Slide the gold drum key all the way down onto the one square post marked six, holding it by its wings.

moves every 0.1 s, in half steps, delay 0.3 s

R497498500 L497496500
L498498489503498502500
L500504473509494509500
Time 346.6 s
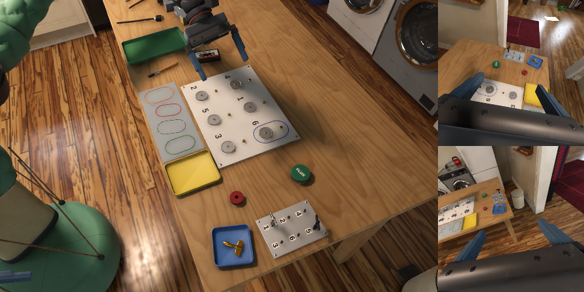C556 R415640265584551520523500403110e312700186 L497641404541559430411509455110e377606524

R497498498 L501510450513492516500
L504514432517490522500
L505516430518488523500
L503518436518488523500
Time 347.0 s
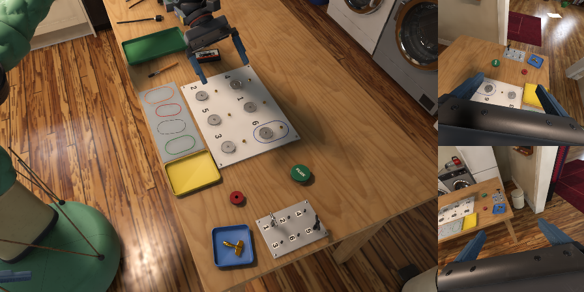C556 R415640265584551519523500403110e312700186 L497642400541563434412507453110e380604522

L502514442516488519500
L501512450513490516500
R496496499 L500510461512492514500
L500510466511492512500
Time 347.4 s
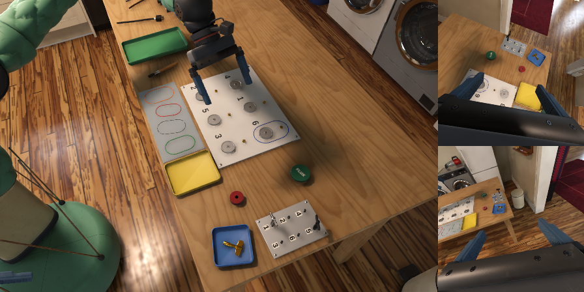C556 R415640265584551520523500403110e312700186 L498646386534577446416499446110e398610515

L500508466511492512500e589642433
L500510458510494514500e587624422
L501512447513492516500e595614400
L501518440516490519500e596600384
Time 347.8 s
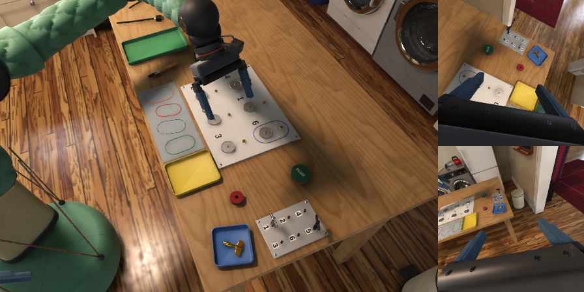C556 R415640265584551520523500403110e312700186 L499650377528585455420495440110e420640504

L500522434519488521460e592580377
L502524428522488525460e589562370
L502526421524486529460e585550362
L502530418524486529464e575526369
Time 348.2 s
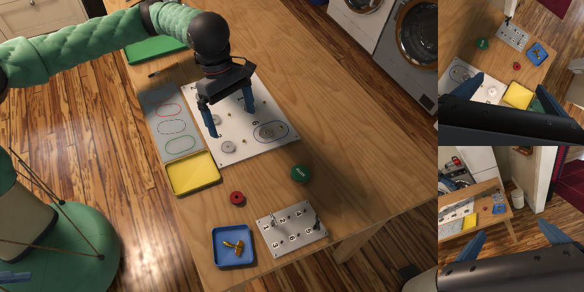C556 R415640265584551519523500403110e312700186 L500653367520591465425491435110e434656489

L500530420523486526500e561486396
L501532422523484526500e556458407
L501530425523484526500e550450413
L500534424522484528500e545448412
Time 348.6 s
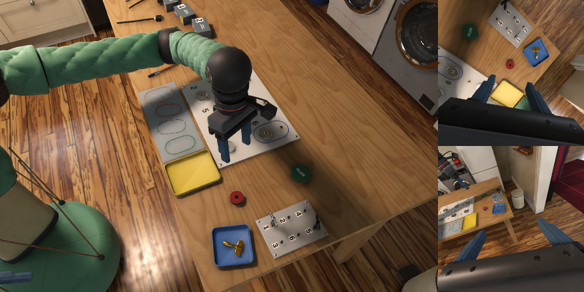C556 R415640265584551520523500403110e313700186 L502661348501599484435488425046e453663459

L500538424522486528500e541448411
L501540430522486528500e536446411
L498544430522484528500e532452405
L498546433520484527500e528450405
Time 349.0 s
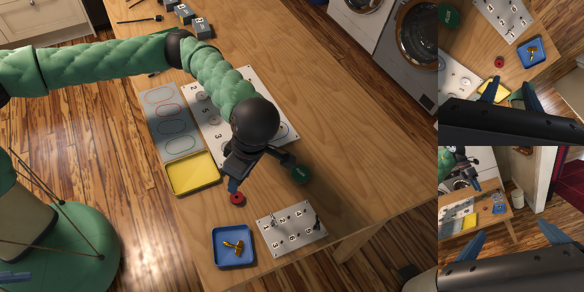C556 R415640265584551519523500403110e312700186 L502668334484599498445489417047e460654446

L495554435522484528500e524456400
L493556444523486526500e520460399
L491560454520488524500e516466408
Re497506500 L490556469515488518500e509474425
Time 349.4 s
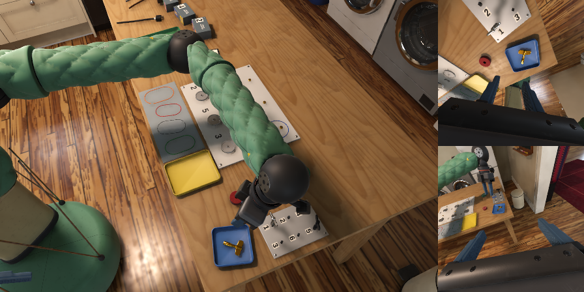C556 R415640265584551520523500403110e313700186 L502680318460591513458494409047e468640424

L493548483509492511500e505484445
L493536493504496505500e504492459
L494520498e502500477
R497496500 L496508499
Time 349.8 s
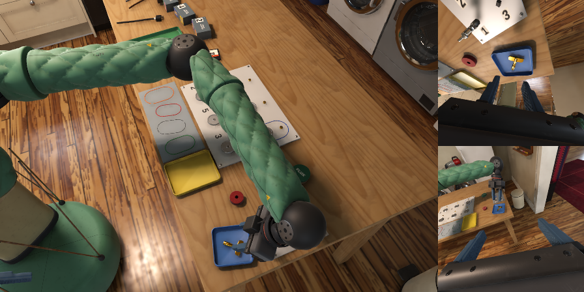C556 R415640265584551520523500403110e313700186 L501691311447583519466500406047e470635413

hold
hold
hold
hold
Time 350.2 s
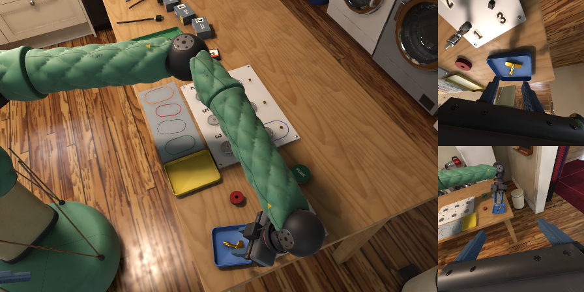C556 R415640265584551520523500403110e313700186 L501696310446582519467500406047e470633410

L497494500
L496492502
hold
hold
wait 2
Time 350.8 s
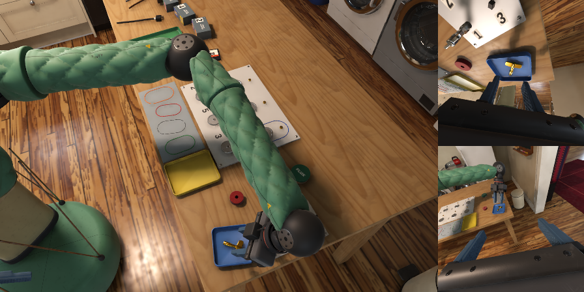C556 R415640265584551520523500403110e313700186 L501695310446582519467500406047e470632411

L496496499
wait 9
L497496498
hold
hold
hold
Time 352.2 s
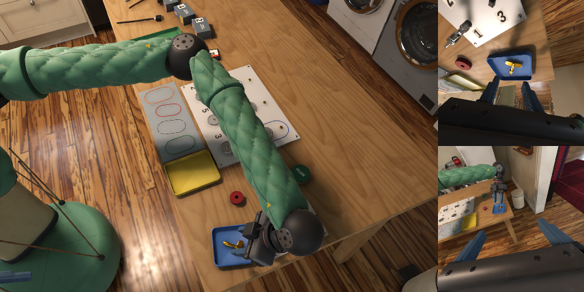C556 R415640265584551520523500403110e313700186 L500695310446582519467500406047e470632411

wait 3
L496514502
L495530504
L495540504
L496536502
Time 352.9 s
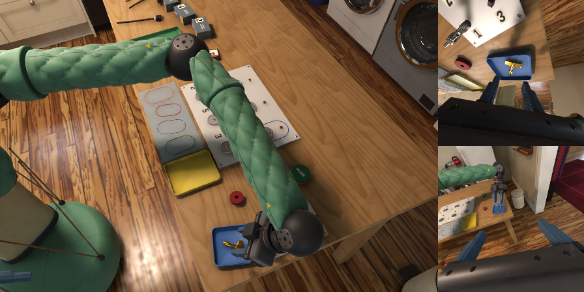C556 R415640265584551520523500403110e313700186 L500695310446582519467500406047e470632411

L496528499
L497518500
L497510500
L497506500
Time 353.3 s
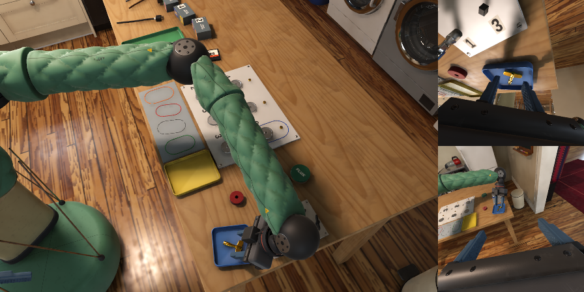C556 R415640265584551520523500403110e313700186 L500704311446582519467500406047e470636411

hold
hold
L498496499500500497460
L498496499500500497460
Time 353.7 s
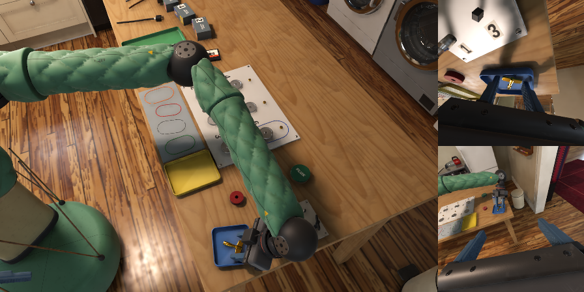C556 R415640265584551520523500403110e313700186 L500706311446582519467500406047e470638411

L497496500500500500460
L497498500500500500461
hold
hold
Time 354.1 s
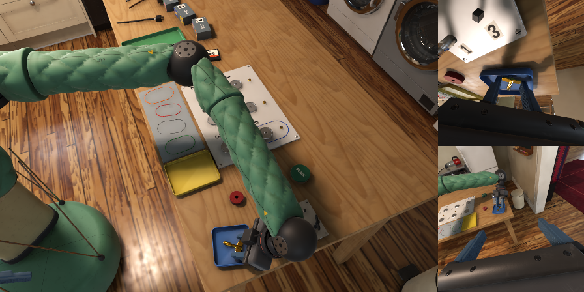C556 R415640265584551520523500403110e313700186 L500706311447582519467500406039e470637411

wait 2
L497482500
L497466500498500496500
L498456499496500485500
L500456500491498474500
L504456501489500468500
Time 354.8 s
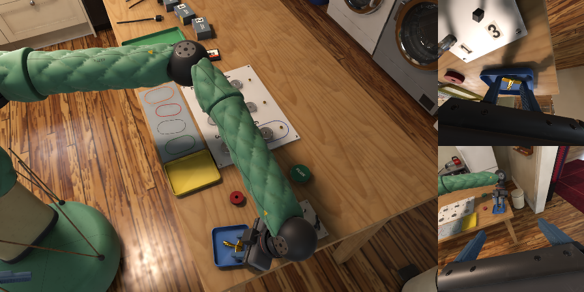C556 R415640265584551520523500403110e313700186 L500706311447582519467500406039e470637411

L509458504489500468500
L515456503488500465500e495470524
L519460504488498465500e494472525
L525460503487500464500
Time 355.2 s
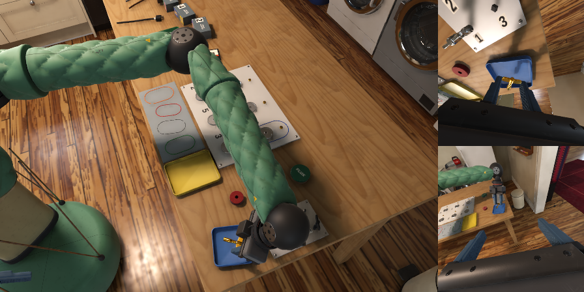C556 R415640265584551520523500403110e313700186 L501698311460591514467500406039e469631418

L528466505488500465500
L530470506488500465500
L534474507488498465500
L537478507488498465500
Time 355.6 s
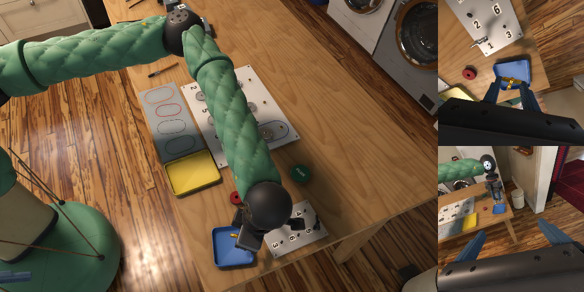C556 R415640265584551520523500403110e313700186 L505690312484599506467500405039e467625427

L539480508488500465500
L540486509489500463500
L541488507489500463500
L541492507488500465500e495504518
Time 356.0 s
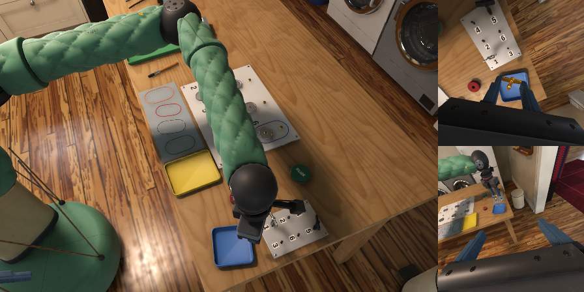C556 R415640265584551520523500403110e313700186 L513685313510599497468500405039e465622434

L543496508487500464500
L545500510487498464500
L543504508488498465500
L541510507489500463500
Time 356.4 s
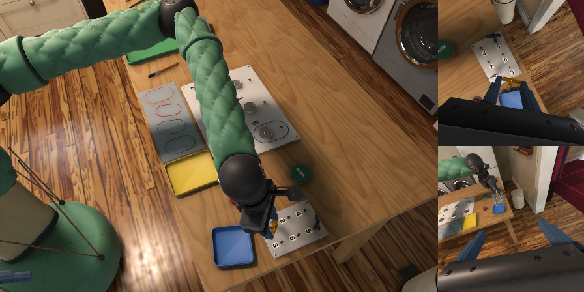C556 R415640265584551520523500403110e313700186 L522683315535593489468501405039e463623441

L539516508489500463500
L537522507487500464500
L533526506487500464500e500534503
L524528505490500469500e502528497
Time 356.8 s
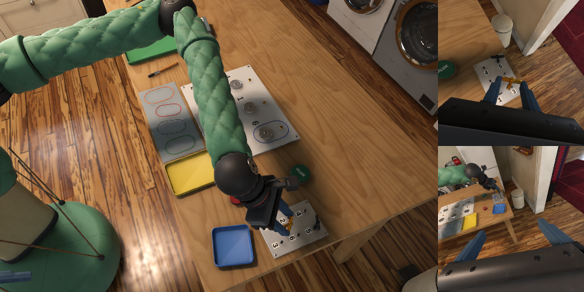C556 R415640265584551520523500403110e313700186 L532684317558580482469501405039e461626447

L513528502491500474500
L504524501494500484500
L500514500
hold
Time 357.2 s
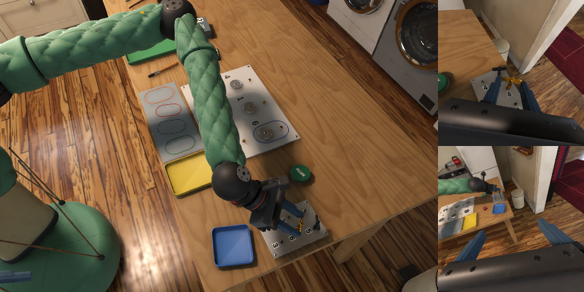C556 R415640265584551520523500403110e313700186 L539690318575562476469500405039e460632450

hold
hold
hold
hold
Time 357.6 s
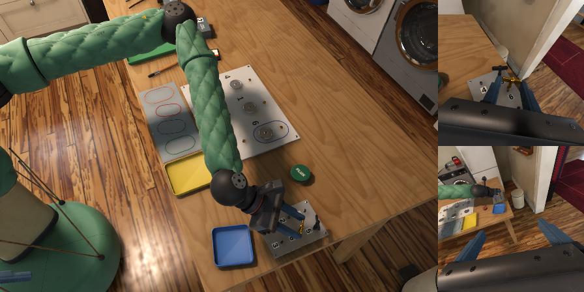C556 R415640265584551520523500403110e313700186 L540694318579555475469500405039e460635450

hold
L498500499501502498500
L497502498
L496504499
L496502499
L497502500
L498502499
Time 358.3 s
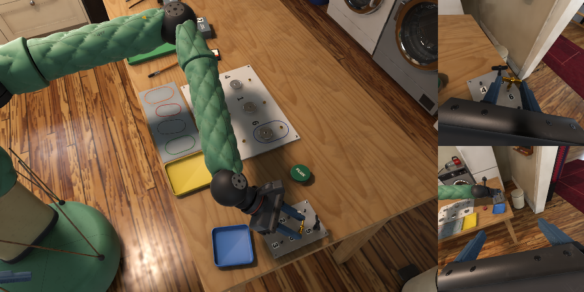C556 R415640265584551520523500403110e313700186 L540695318579555474469501405039e460635450

L498502499
L497504500
hold
hold
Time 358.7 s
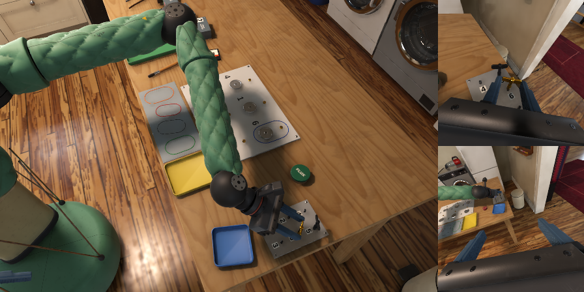C556 R415640265584551520523500403110e313700186 L540696318579555474469500405039e460636450

hold
L498500499
L498504499
L497506500
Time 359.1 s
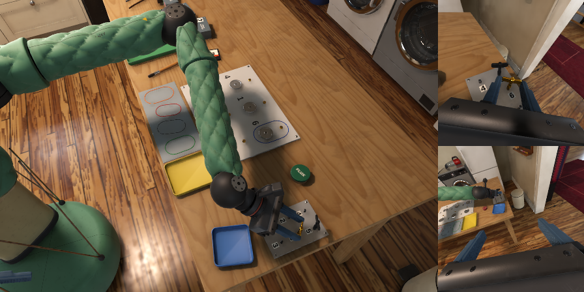C556 R415640265584551520523500403110e313700186 L540697318579555474469500405039e460636450

L497506500
hold
hold
L498500499502500501510
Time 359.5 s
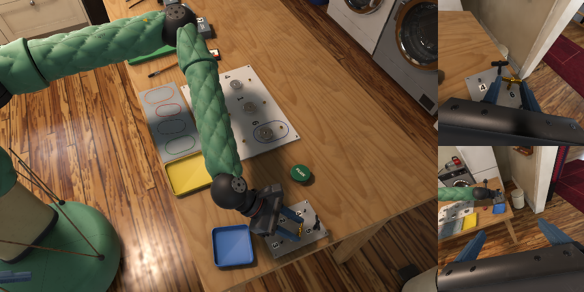C556 R415640265584551520523500403110e313700186 L540699318579555474469500405039e460637450

L497500500502500501509
hold
L497500500
L496490499
L492478501
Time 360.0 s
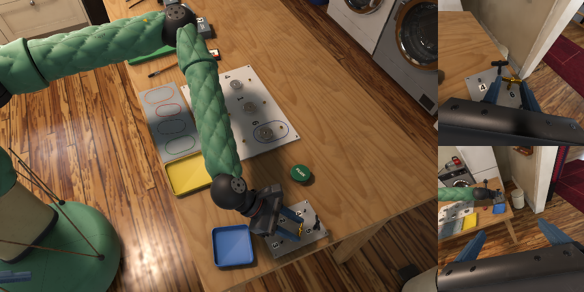C556 R415640265584551520523500403110e313700186 L540699318579555474469501405045e460637450

L485462504e502488501
L475446507e496480509
L465430507498500499540e495474511
L459422513500500500540
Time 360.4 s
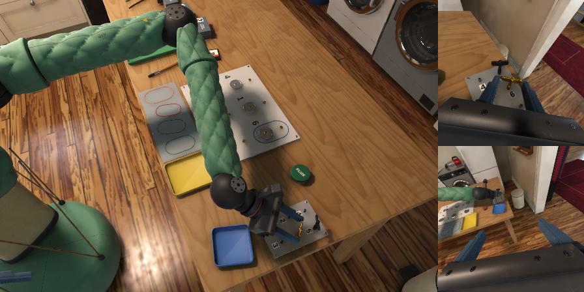C556 R415640265584551520523500403110e313700186 L539698318579555474469501405048e460637450

L456418513500500500540
L459426513500500500540
L466442510500500500528
L477458505
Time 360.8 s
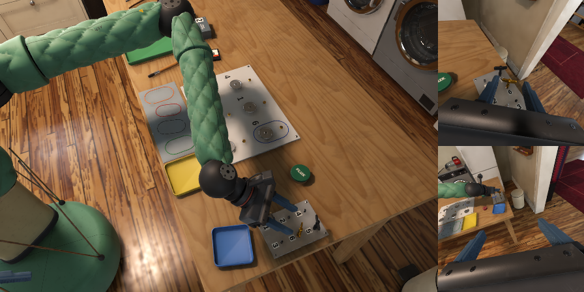C556 R415640265584551520523500403110e313700186 L533685320579555474468500405060e458632455

L486476502
hold
hold
hold
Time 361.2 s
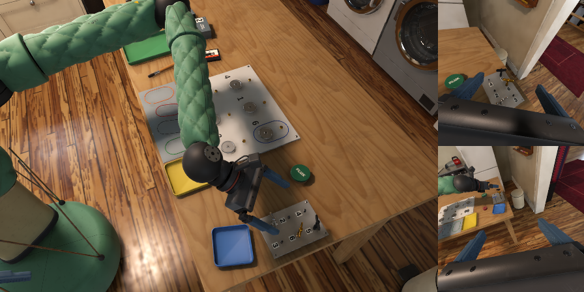C556 R415640265584551520523500403110e313700186 L526673322579555474468500405110e456629460

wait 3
L497496500
Le505496489
hold
hold
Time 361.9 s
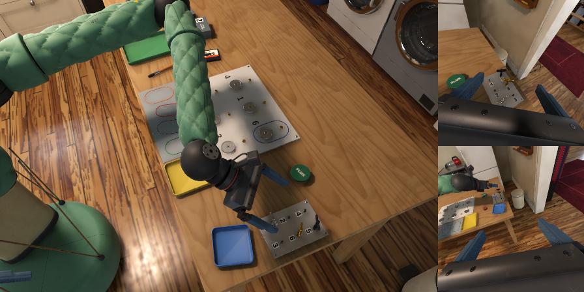C556 R415640265584551520523500403110e313700186 L526672323579555474468500405110e455628460

hold
hold
hold
hold
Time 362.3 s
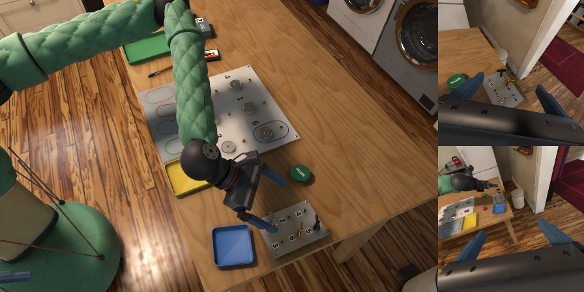C556 R415640265584551520523500403110e312700186 L526672323579555474468500405110e455628460

hold
hold
hold
hold
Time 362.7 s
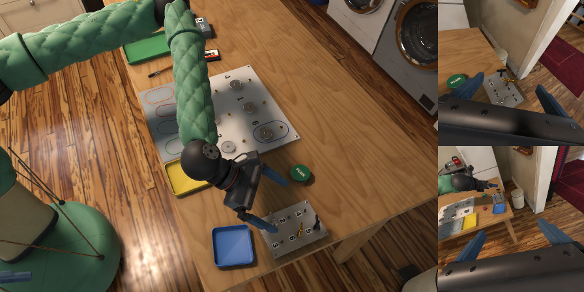C556 R415640265584551520523500403110e312700186 L526672323579555474468500405110e455628460

done
